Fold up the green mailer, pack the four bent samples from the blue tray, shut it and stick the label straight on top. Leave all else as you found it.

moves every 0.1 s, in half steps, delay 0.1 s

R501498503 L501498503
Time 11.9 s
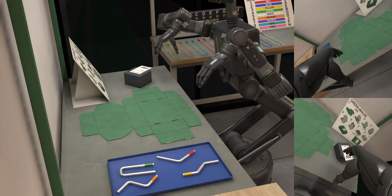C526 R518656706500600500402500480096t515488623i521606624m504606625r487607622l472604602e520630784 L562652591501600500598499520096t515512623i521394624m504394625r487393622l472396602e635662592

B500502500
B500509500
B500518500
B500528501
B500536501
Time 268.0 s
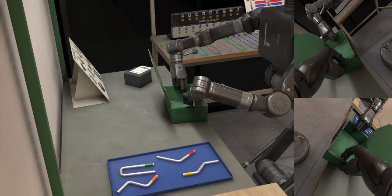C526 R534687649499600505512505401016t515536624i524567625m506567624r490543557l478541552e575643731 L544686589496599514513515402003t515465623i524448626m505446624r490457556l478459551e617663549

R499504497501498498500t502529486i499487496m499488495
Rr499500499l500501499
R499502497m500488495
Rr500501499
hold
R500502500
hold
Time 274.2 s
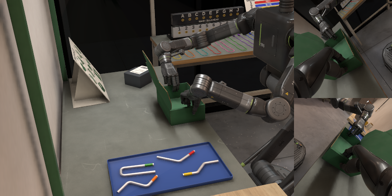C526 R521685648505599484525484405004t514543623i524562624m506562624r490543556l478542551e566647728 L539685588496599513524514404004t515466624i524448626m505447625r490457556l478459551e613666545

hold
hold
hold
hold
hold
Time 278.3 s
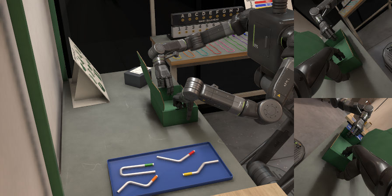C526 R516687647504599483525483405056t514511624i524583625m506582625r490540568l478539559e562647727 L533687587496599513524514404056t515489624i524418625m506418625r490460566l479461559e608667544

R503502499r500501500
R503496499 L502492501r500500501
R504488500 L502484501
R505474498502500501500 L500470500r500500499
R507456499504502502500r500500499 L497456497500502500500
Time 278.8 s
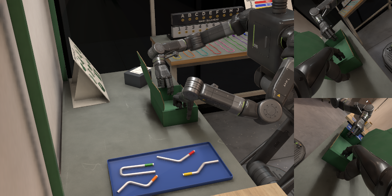C526 R516686647505599484525483405056t514511624i524583625m506582625r490541568l478539559e562647727 L533686587496599513524514404056t515489624i524418625m506418625r490460567l479461560e608667544

R511436496505504502500 L494436495498504499500
R513428495507506503500r500499499 L492428494
R511448496 L494448495498502499500
R504476500 L499476497
R502494501
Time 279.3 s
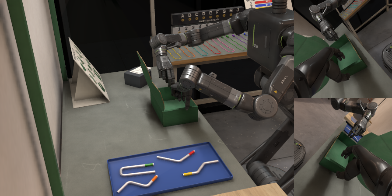C526 R518673646502599488522488403056t514511624i524583625m506582625r490540567l478539559e560642729 L531673586497599513523513403056t515489624i524418625m506418625r490460566l479461559e603660543

hold
R503498499
hold
hold
R504498500
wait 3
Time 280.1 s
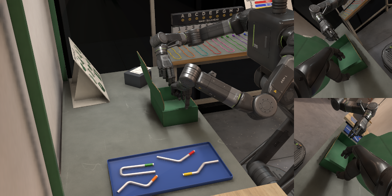C526 R518673646502599488522488403056t514511624i524583625m506582625r490540567l478539559e560642729 L531673586497599512522513403056t515489624i524418625m506418625r490460566l479461559e602660543

R497492516501514494500 L500498515498486499500t500505500i500494500m500495500
R492486532500528487500 L497496530496472498500t500511500i500489500m500489500
R489482543499536482500 L496494542496464498500t500511500i500489500m500489500
R491482544499536482500 L496494542496462498500
R489482543499536482500e516486536 L496496542497462497500
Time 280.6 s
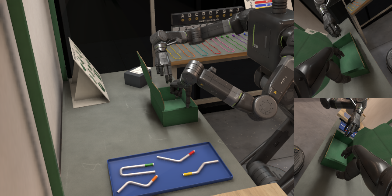C526 R516671652509599487504486401056t514511624i524583625m506582625r490540567l478539559e562641734 L530672591497599510540510409077t515499624i524407626m506407625r490460566l479461559e603662544

R489482543499536482500e517480539 L495496540495462496500
R489482543501536483500e517484534 L496494538495462498500
R490482542501536483500e518488532 L497496540495462498500
R490484542499536482500 L497496540496462498500
R486484540499536484500 L497496540496462498500
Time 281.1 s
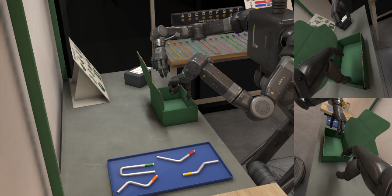C526 R514667662519597483471488405056t514511624i524582625m506582625r490540567l478539559e567637742 L529672601497600504567505426080t515501624i524406626m506406625r490460566l479461559e603665548

R477482531497536483500 L496494538496462498500
R468482518496536485500 L497496536496464498500
R455482506494536484500 L498496523496476498500
R448482498491536485500
R443482494490536484500
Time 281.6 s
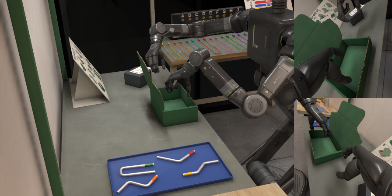C526 R506663668526592472443491419056t514511624i524582625m506582625r490540567l478539559e568635746 L528671609498600501584502447080t515501624i524406626m506406625r490460566l479461559e599666555

R444482492489536486500
R446482493491536487500
R445480495491538487500
R447482496491536485500
R450482495491534487500
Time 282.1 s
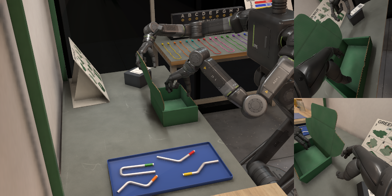C526 R491659666526586456419494441056t514511624i524582625m506582625r490540567l478539559e564635741 L528671609498600500584502447080t515501624i524406626m506406625r490460566l479461559e599666555

R469488495494522493500
R488494497e496492498
R501498498500502500500
hold
hold
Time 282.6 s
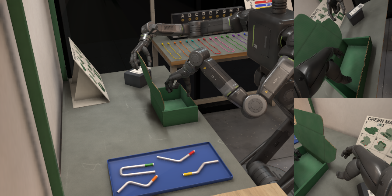C526 R486657665524583449412496452056t514511624i524582625m506582625r490540567l478539559e562633738 L528671609498600501584502446080t515501624i524406626m506406625r490460566l479461559e599666555

R503498499 L502506496
L502518496
L502552496
L503582497
L503598497
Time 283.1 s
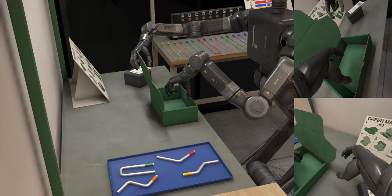C526 R486657666524583449412496452056t514511624i524582625m506582625r490540567l478539559e562633738 L528678609499600501584501446080t515501624i524406626m506406625r490460566l479461559e601668555

L503590499
L501570498502500501500
L503546499
L503522499
hold
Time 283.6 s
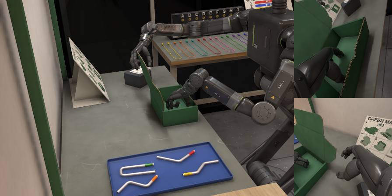C526 R486657666524583449412496452056t514511624i524582625m506582625r490540567l478539559e562633738 L528696609499600501584502446080t515501624i524406626m506406625r490460566l479461559e609675555

hold
L501500498
L501504498500500500500
L503510499
L503514499
L503518497
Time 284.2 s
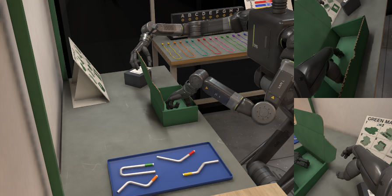C526 R486657666524583449412496452056t514511624i524582625m506582625r490540567l478539559e562633738 L527696609499600501584502446081t515502624i524406626m506406625r490460566l479461559e609675556

L503520497
Lt500497501
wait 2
Lt501496501
hold
Lt501495501
R484502491498502499500 L504522495
R458512481495506498500 Lt501495501m500499501
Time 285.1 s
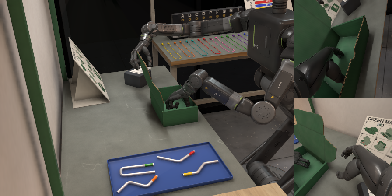C526 R486657666524583449412496452056t514511624i524582625m506582625r490540567l478539559e562633738 L527696609499600500584501446082t515502624i524406626m506406625r490460566l479461559e609675556

R437518469494510495500 Lt501494501
R432520462494510495500
R446516454495508498500
R470510445 Lt501493501m499498501
R493504439
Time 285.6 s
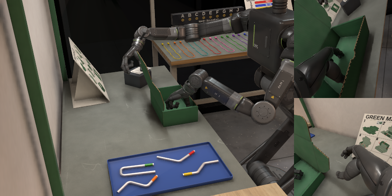C526 R473661658524579444410497457056t514511624i524582625m506582625r490540567l478539559e555634724 L527696609499600501584501446082t515502624i524406626m507406625r490460566l479461559e609675556

R507498437
R525494454
R548490482e519504546 Lt501492501
R567490508
R575492514t501500501
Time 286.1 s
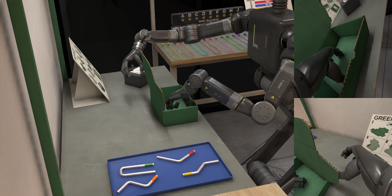C526 R477661647523579444409497458056t514511624i524582625m506582625r490540567l478539559e555635722 L527696609499600501584501446081t515502624i524406626m507406625r490460566l479461559e609675556

R576496502
R572498487 Lt501491501
R562496465t502497500
R546494444t502496500 Lm499498500
R529492427t503494500
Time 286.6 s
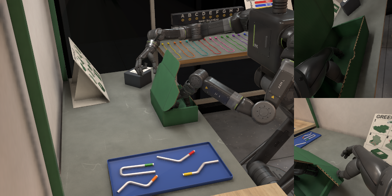C526 R494660647522579443409496459052t513516624i524582625m506582625r490540567l478539559e562637736 L527696609499600501584501446081t515502624i524406626m506406625r490460566l479461559e609675556

R514494421t503492500 Lt501490500
R503496435t502491500
R500500462
Rt501494500 Lt501490501
hold
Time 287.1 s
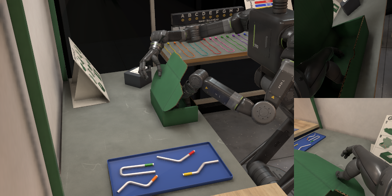C526 R498658632523579443409497458056t516511624i524582625m506582625r490540567l478539559e558637729 L528696609499600501584501446081t515501624i524406626m506404625r490460566l479461559e609675556

Rt500495500 Lm500500501
R494500499
R473498507498500499500
R448498518t499496500
R431500530t498497500e488488479 Lt500490502m500500501
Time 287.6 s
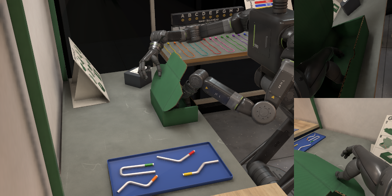C526 R496658633523579443409497458058t517510624i524582625m506582625r490540567l478539559e558637728 L528696609499600501584501446081t515501624i524406626m506405625r490460566l479461559e609675556

R431504535t498498500 Lm500501501
R432508539t498499500 Lt500489502
R434512543t499501500
R440514549t500503500 Lt500493501
R449516549t500504500 Li499502500m500503500r500500498l500500499
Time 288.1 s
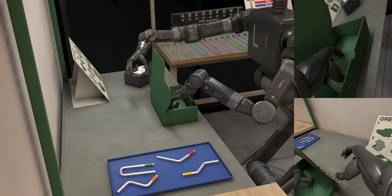C526 R480659642524578443409497458060t515507624i524582625m506582625r490540567l478539559e555635722 L527696609499600501584501446081t515501625i524406626m506405626r490460566l479461559e609675556

R469512534 Lt500490501i499505501m500505500r500500497l500500497
Lt500488501l501500497
Lt500489501i500503500r500500497
Lr500500497l501499498
Ll501500498
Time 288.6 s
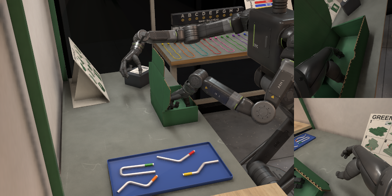C526 R473662649523578443409496458056t515511624i524582625m506582625r490540567l478539559e554635719 L527696609499600501584501446079t515502625i523410626m506406625r490460563l479461556e609675556

Lt500491501i500499500r500500497l500500498
Lt500493501i500498500m500502500l500500498
R497500497 Lt500494500i500497500r500499498l500499499
Lt500495500m500501500r500498499
Lr500499501l500499501
L506522496t500495501i500498500l500500502
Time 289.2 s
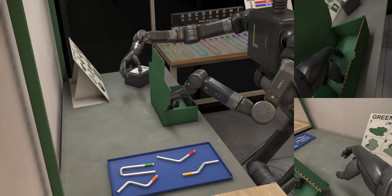C526 R473662649523579443409497458056t515511624i524582625m506582625r490540567l478539559e553635719 L527697609499600501584501446080t515503624i523409626m506407625r490459560l479460554e609675556

Lm500500501r500500502
Lt500496501r500500502l501501502
L503494497r500500502l501501502
L506484496r500501502
L503476497501504503500l500500502
R503496499 L500476504501514503500t500501500i500499500m500499500r500501503l500500502
L492478512501526503500r500500502
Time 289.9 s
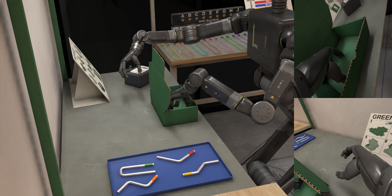C526 R472662648523579443409497458056t515511624i524582625m506582625r490540567l478539559e553635719 L527695608499600501584501446078t515499625i523407626m506407626r490460563l479461557e609674556

L488488517502536501500r500500502l500500502
L484494517500540500500
L483496518500542500500
L482496520500542500500
L480498519502542501500
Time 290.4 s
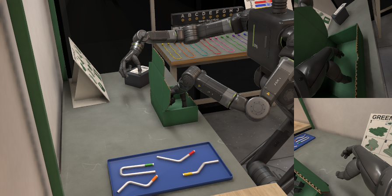C526 R472662648523579443409497458056t515511624i524582625m506582625r490540567l478539559e553634719 L524692612499600501565502424080t515500625i523406626m506406626r490460566l478461560e602669556

L477498520501542503500
L471500520499542502500
L470502522500540500500
L469506519500538500500
L478512514500530500500
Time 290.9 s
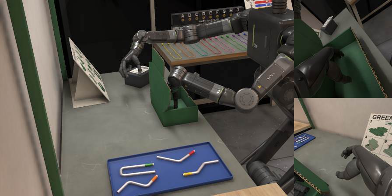C526 R472662648523579443409497458056t515511624i524582625m506582625r490540567l478539559e554635719 L517692618499600502535502406080t515500625i523406626m506406626r490460566l478461560e592661562

L490522507
L500522500
L503514499
L503502499
hold
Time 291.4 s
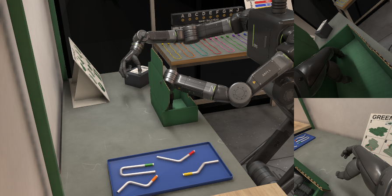C526 R472662648523579443409497458056t515511624i524582625m506582625r490540567l478539559e554635719 L514696620500600502522502403080t515501625i523406626m506406626r490460566l478461560e588658567

hold
hold
L503508497
L503514497
L503518497
L504522495t499498500
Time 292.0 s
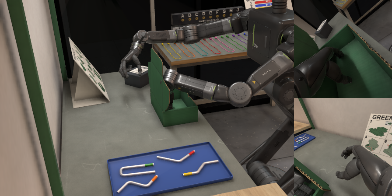C526 R473662649523579443409496458056t515511624i524582625m506582625r490540567l478539559e553634719 L514696620499600501522502402081t515502624i523406626m506406625r490460566l478461560e588658568

L502526495
L503528493t499496500m500499500
L503528493t499495500
Lm500498500
L503530493t499494501
L505530494503500499500t499494501m499498501
Lt498493501i500500499
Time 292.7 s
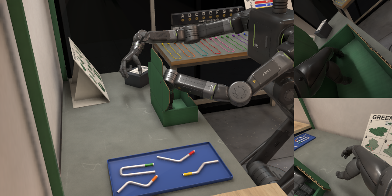C526 R473662648523579443409496458056t515511624i524582625m506582625r490540567l478539559e553635718 L514697620499600501522501402083t516503624i524405626m507406624r490460566l478461560e587658568

hold
Lt498492501
R512494497 Lt498491501
R536488494
R554486496 Lt498490501m500497501
R561492506
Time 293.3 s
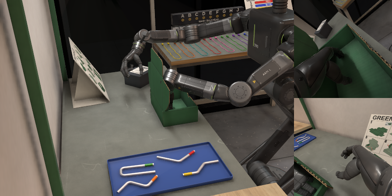C526 R476661648523579443409496458056t515511624i524582625m506582625r490540567l478539559e555635722 L514697620499600501522501402082t515503624i524405625m506406625r490460566l478461560e587658568

R564498509 Li500500501m500497502
R565504503 Lt498490502
R562504489 Lt498489502
R560504475t501496500
R551504460t501494500 Lt498488501
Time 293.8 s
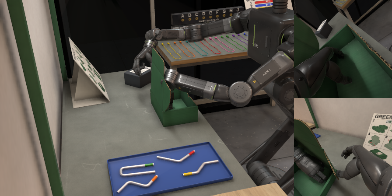C526 R491660649523579443409496459052t514516624i524582625m506582625r490540567l478539559e562638735 L514696620499600501522502402082t515503624i524405626m506406626r490460566l478461560e587658568

R544502447t502493500e498498499
R531502437t502493500
R517498433t503495500 Lt498488501
R506498443 Lt498487501
R501500470t504498501
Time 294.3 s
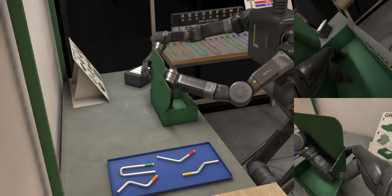C526 R501661637523579443409496458058t513509624i524582625m506582625r490540567l478539559e561638734 L514696620498600501522501402082t515502624i524405626m506406626r490460566l478461560e587658568

Rt504500501 Lm499497500
Rt503501501 Lt497487500
Rt503503500
R497500503t502497500i500505500m500505500
R492500527t502491500i500510500m500511500
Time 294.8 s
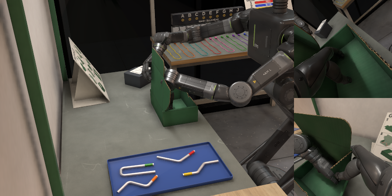C526 R501660634523579443409496458060t515508625i524582625m506582625r490540567l478539559e560639732 L514696620499600501522501402082t515502624i524405626m506405625r490460566l478461560e587658568

R483502556t502488499i500511500m500511500 Lt498486501m500498501
R466500570501502498500t502490499
R449496569t501493499 Lm500499501
R438488573505498502500t500498500
R437482581509494504500t498503501 L502526496
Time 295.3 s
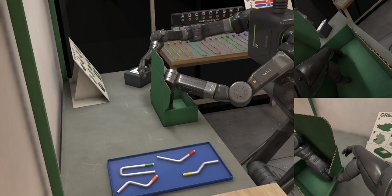C526 R496660646523579443409497459084t517495624i524594626m506594625r490540567l478539559e562638736 L514696620499600501522501402082t515501624i524405626m506405625r490460566l478461560e587658568

R459482580514492508500t498505501 L504506495m500499501
R492486571516490509500 L506480496503500497500
R546494549520484514500e529480551 L513444500t498488501m500501501
R591494533520480518500e545480569 L522408501504500500500t500501501m500502500
R620498522524476520500 L530390501t502510500
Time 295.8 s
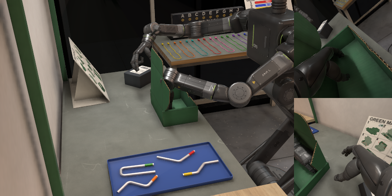C526 R490658664522586454413496451081t515499625i524594626m506594625r490540567l478539559e564634741 L515693620500600502522501403070t513489625i524405626m506404626r490460566l478461560e587657567

R623500519524476520500 L534398498503498499500t502511499m500501499
R619504515522476519500 L536428479501486498500
R611508507523474517500 L539464458501472498500
R600514484523474517500 L543486440501462498500
R587518459523472517500 L545486439500460500500t500501500
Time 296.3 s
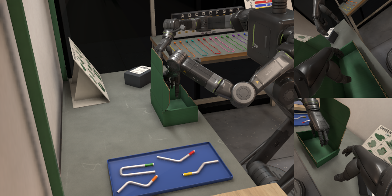C526 R517659670513596475425493434081t515499625i524594626m506594625r490540567l478539559e578629757 L523673617500600503531503405080t515500624i524405626m506405625r490460566l478461560e589656559

R579522444523472517500 L545486439500460500500
R569520437521470516500 L545486441501462498500
R543520421516466514500e451516449 L540488441502462496500
R514518403509462509500 L536488440505462494500
R496518388506460505500 L532490435510462493500
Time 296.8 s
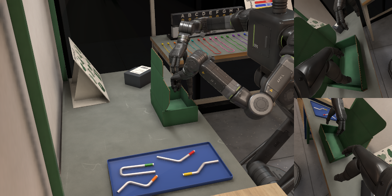C526 R534664657503600494445497417081t515499625i524594626m506594625r490540567l478539559e573631752 L533670602500600503560503420081t515501624i524405626m506405625r490460566l478461560e602662546

R492518388505460504500 L529492432512464492500
R486516397503460503500 L529490432512464492500
R480512409501460503500 L528490434512464492500
R475510420499460502500 L527490436514464493500
R472508426499460502500 L524490434515466491500
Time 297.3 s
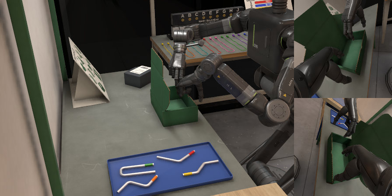C526 R531669632501600499476499403081t515499625i524594626m506594625r490540567l478539559e558636729 L540668587503599513582505444081t515501624i524405626m506405625r490460566l478461560e614664536

R470508427499460502500 L508490429519468491500
R469508429499460502500 L491490423523472488500
R469510429498458499500 L481490421527474488500
R471510434500462500500 L479490420527476488500
R481504454499474502500 L479490422529476489500
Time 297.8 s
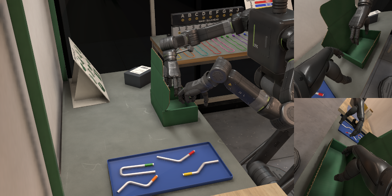C526 R523671614501600499510499401081t515499625i524594626m506594625r490540567l478539559e551637706 L541665569505595531595505468081t515501624i524405626m506405625r490460566l478461560e623664530

L474490427527476490500
L446486451523478493500
L414482476517482497500
L391480492514486498500
L393482493512486499500
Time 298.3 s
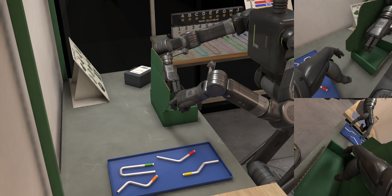C526 R521672608500600499522499402081t515499625i524594626m506594625r490540567l478539559e550636697 L529663555504585552599503487081t515501624i524405626m506405625r490460566l478461560e618661530

L429488496507490499500
hold
L498496504
hold
hold
